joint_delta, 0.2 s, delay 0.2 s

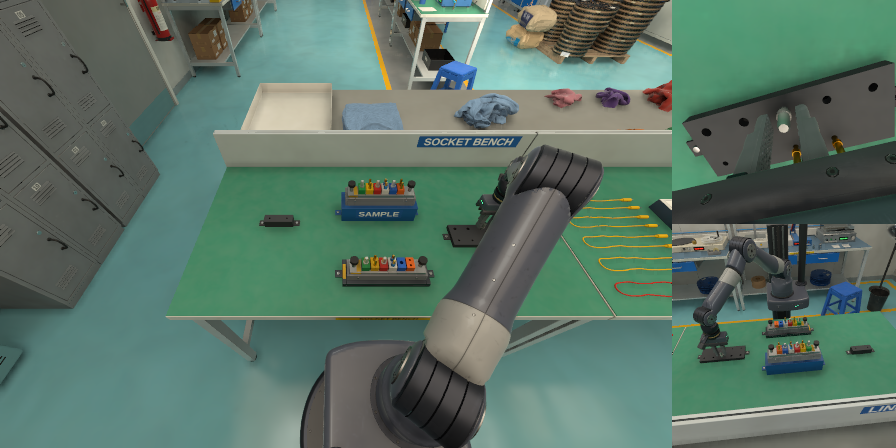R joints 35 63 53 0 64 -36, 547 -346 42, 0 1 -100, 0 -100 -1, 25. Torso joints 494. Base. Head 0 52. Camera 17 152 713, 62 0 -78, 0 -100 0

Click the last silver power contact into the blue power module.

R498500501495496504475 B500500500
